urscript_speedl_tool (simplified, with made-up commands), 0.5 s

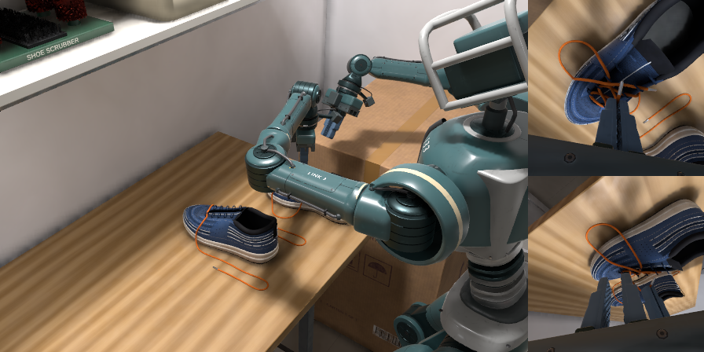R 163 757 1285, -43 81 -41, 57 -12 -82, 14. L 85 782 1166, -1 100 0, 0 0 -100, 2. Base. Camera 919, -2 57 82, 100 3 0

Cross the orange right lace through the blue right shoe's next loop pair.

right: speedl(in_tool([0.001, 0.001, -0.002, -0.02, -0.02, -0.06]), a=5)
right: rq_move(222)
left: speedl(in_tool([0.001, -0.002, 0.003, 0.00, 0.00, 0.00]), a=5)
left: rq_move(255)
set_base([0.000, 0.000, 0.000])
